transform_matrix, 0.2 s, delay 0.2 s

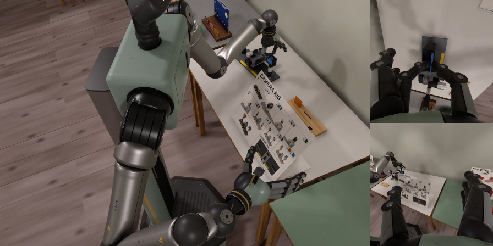R 418 -239 1309, 55 80 -23, 82 -57 0, 126, tips 0 -75 145, 23 74 147, 0 74 147, -23 74 147. L 440 618 962, 12 7 -99, -78 -61 -14, 0, tips 0 9 144, 23 -79 145, 0 -8 146, -23 -78 144. Base. Camera 329 -685 2082, -18 58 -79, 98 16 -11
right matrix: 0.132 0.823 0.553 0.418 0.184 -0.568 0.802 -0.239 0.974 -0.005 -0.226 1.309; gripper: 0.126; thumb: 0.000 -0.075 0.145; index: 0.023 0.074 0.147; middle: 0.000 0.074 0.147; ring: -0.023 0.074 0.147
left matrix: 0.615 -0.780 0.117 0.440 -0.789 -0.610 0.073 0.618 0.015 -0.137 -0.990 0.962; gripper: 0.000; thumb: 0.000 0.009 0.144; index: 0.023 -0.079 0.145; middle: 0.000 -0.008 0.146; ring: -0.023 -0.078 0.144
base: 0.000 0.000 0.000

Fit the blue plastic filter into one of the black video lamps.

right matrix: 0.131 0.823 0.553 0.418 0.183 -0.568 0.802 -0.239 0.974 -0.004 -0.225 1.309
left matrix: 0.615 -0.780 0.117 0.440 -0.789 -0.610 0.073 0.618 0.015 -0.137 -0.990 0.966; gripper: 0.022; thumb: 0.000 0.023 0.145; index: 0.023 -0.093 0.137; middle: 0.000 -0.021 0.146; ring: -0.023 -0.094 0.136
